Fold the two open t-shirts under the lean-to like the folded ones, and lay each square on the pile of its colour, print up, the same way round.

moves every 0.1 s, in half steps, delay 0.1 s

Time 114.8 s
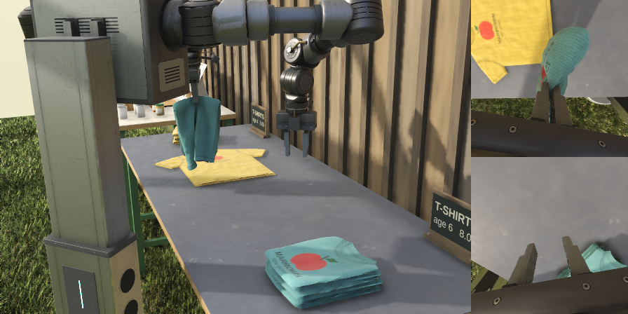C517 R539607609500600500596500473040e574510565 L457582699504598517503517401004e404487700

B491499552
B492499543
B494499536
R501500497 L501498497 B496499527
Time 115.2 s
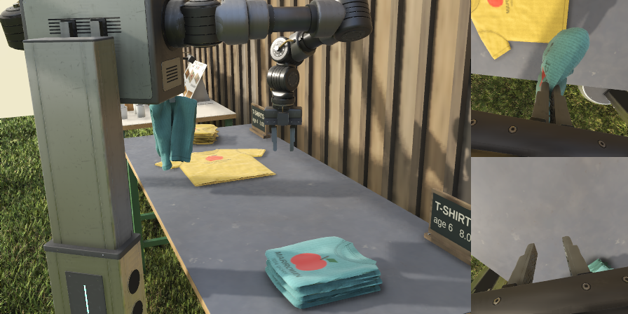C517 R530607624500600500599500489040e572510590 L436582701502598517519517403004e380487692

R501500497 B497500518
L503500501 B498500509
R503500497 L504500500 B495500503
R503500497 B485500500
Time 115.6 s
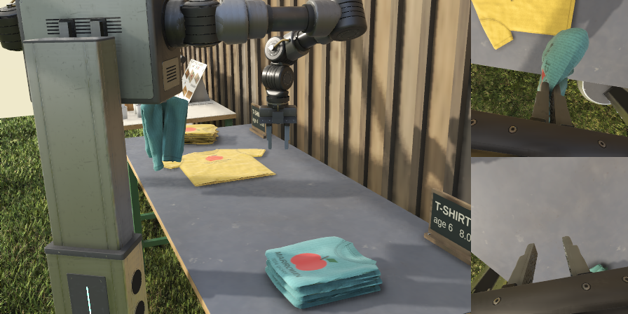C517 R528607627500600500600500492040e571510594 L431582701501598517522517404004e376487690

B471500499
B458500499
B447500499
B440500499
